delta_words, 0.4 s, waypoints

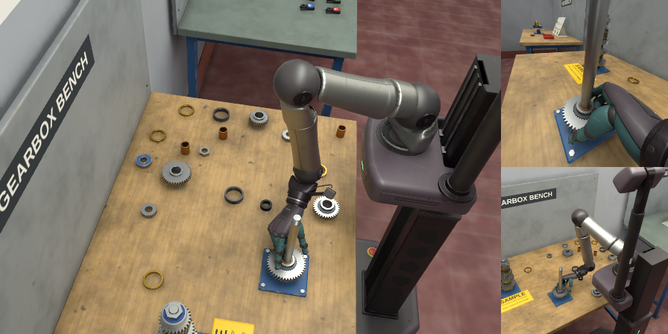R 184 1170 686, 21 82 -53, -79 -17 -59, 57, tips 16 -2 126, 15 98 126, 6 44 69, -10 41 60, -22 41 54. Base. Camera 1236, 5 76 65, 100 -6 0

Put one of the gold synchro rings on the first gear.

R down 1 away 1 tipaway 0 open 14t498490497i500508498m500500505r500499506l500499504 B500500500
